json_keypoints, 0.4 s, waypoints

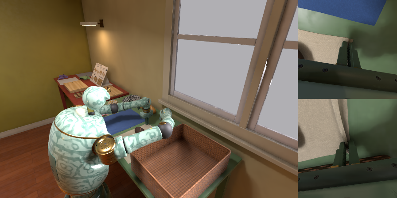R 622 -155 14, 0 -11 -99, 100 0 0, 8. L 625 99 14, 0 -6 -100, 100 -1 0, 3. Base. Camera -99 -850 819, 56 71 -43, 79 -62 0
{"right": {"points": [621.5, -142.5, 133.5, 608.1, -155.5, 14.1, 635.9, -155.5, 14.2]}, "left": {"points": [624.6, 107.0, 133.9, 636.6, 99.2, 14.1, 613.2, 99.3, 14.1]}, "base": [0.0, 0.0, 0.000]}

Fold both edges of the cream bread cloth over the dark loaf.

{"right": {"points": [618.3, -142.7, 129.8, 604.8, -156.0, 10.5, 631.6, -156.0, 10.5]}, "left": {"points": [622.6, 107.9, 130.1, 631.8, 100.1, 10.3, 611.8, 100.2, 10.4]}, "base": [0.1, 0.2, 0.000]}
